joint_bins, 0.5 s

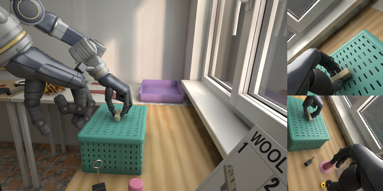R joints 78 55 -74 119 73 -82 -14, 402 -220 253, 0 0 -100, 71 71 0, 38, tips 15 20 124, 24 73 126, 7 73 125, -10 40 66, -22 39 60. L joints 40 59 -103 112 19 -82 78, 445 82 149, 2 1 -100, -100 0 -2, 12, tips 15 -31 124, 24 -58 125, 6 -58 125, -10 -41 57, -21 -39 53. Torso joints 647. Base. Camera 560 -504 403, -5 95 -30, 100 6 2

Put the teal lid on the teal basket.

128 128 128 128 128 128 128 100 128 128 128 128 128 128 128 128 128 128 128 128 128 128 128 128 128 128 128 128 128 128 50 127 139 131 129 120 130 128 121 130 128 128 128 128 128 128 128 128 128 128
